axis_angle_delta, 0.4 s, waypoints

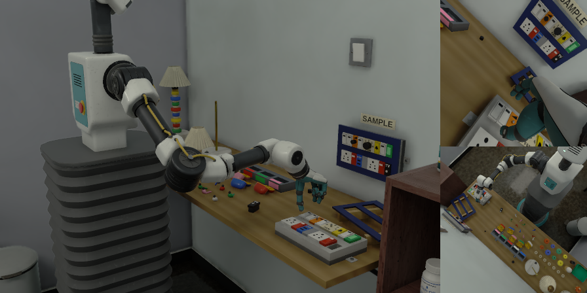R 468 -474 94, 8 -1 -100, 98 16 8, 61, tips 14 8 125, 24 85 126, 7 85 126, -10 40 66, -21 39 60. Base. Camera -529 -1539 682, 51 82 -27, 85 -53 -1

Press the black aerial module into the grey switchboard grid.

position: -4.1 16.3 -0.1; rotation: -0.02 0.23 0.97 10.2; gripper: 6.2; thumb: 0.0 0.0 0.0; index: 0.0 0.0 0.0; middle: 0.0 0.0 0.0; ring: 0.0 0.0 -0.1; little: 0.0 0.0 0.0
base: 0.0 0.0 0.0
